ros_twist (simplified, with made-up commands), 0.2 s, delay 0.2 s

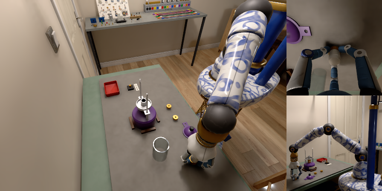R 548 258 32, 1 0 -100, 69 72 1, 26, tips 0 -20 146, 19 10 145, -18 11 146. Base. Camera 804 342 567, -35 -62 -70, -86 51 -2

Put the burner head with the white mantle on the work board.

twist: {linear: {x: 0.002, y: 0.002, z: 0.000}, angular: {x: 0.00, y: 0.00, z: 0.00}}
gripper: {position: 0.011}
thumb: {thumb_x: 0.000, thumb_y: 0.000, thumb_z: 0.000}
index: {index_x: 0.000, index_y: 0.000, index_z: 0.000}
middle: {middle_x: 0.000, middle_y: 0.000, middle_z: 0.000}
cmd_vel: {linear: {x: 0.000, y: 0.000}, angular: {z: 0.00}}
